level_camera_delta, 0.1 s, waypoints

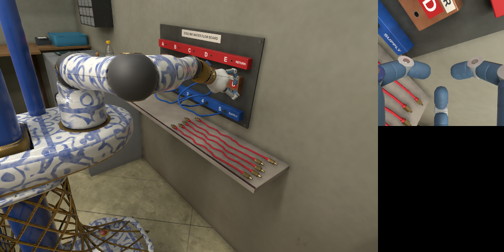R 193 274 873, 72 43 54, 69 -46 -56, 28, tips 0 -22 133, 19 11 133, -19 11 132. Base. Camera 1314, 2 46 89, 100 -4 0

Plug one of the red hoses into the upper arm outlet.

R500498498496497499495t500504498i496498497m504498498 B500500500
